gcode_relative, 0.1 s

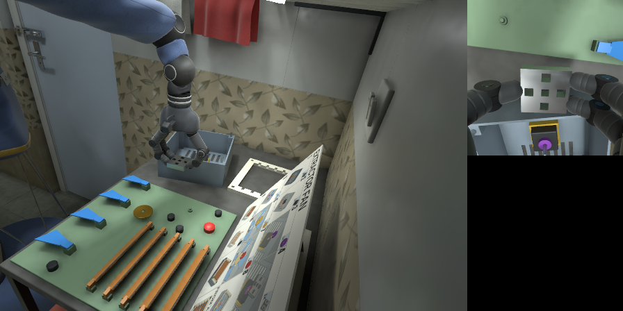R 476 -713 107, 0 -1 -100, -52 86 -1, 50, tips 0 -37 165, 15 36 166, -15 36 166. Base. Camera 142 -1279 521, 60 62 -50, 76 -65 11

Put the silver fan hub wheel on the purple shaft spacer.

G91 G1 X17.4 Y12.1 Z3.4 A-0.1 B0.1 C1.1 S34.7
